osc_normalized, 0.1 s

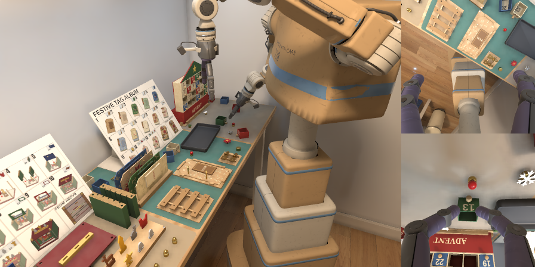R 159 -434 60, 41 -29 -87, 57 82 0, 22, tips 0 -20 146, 0 19 146. L 347 -11 380, 0 0 -100, 0 -100 0, 126, tips 0 75 146, 0 -74 147. Base. Camera 473 807 679, -10 -86 -49, -99 14 -5

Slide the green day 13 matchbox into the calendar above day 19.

[0.001, -0.002, -0.001, 0.000, 0.000, 0.000, 0.65, 0.000, 0.000, 0.000, 0.000, 0.000, 0.000, 0.000, 0.000, 0.000, 0.000, 0.000, 0.000, -1.00, 0.000, 0.000, 0.000, 0.000, 0.000, 0.000, 0.000, 0.000, 0.000]
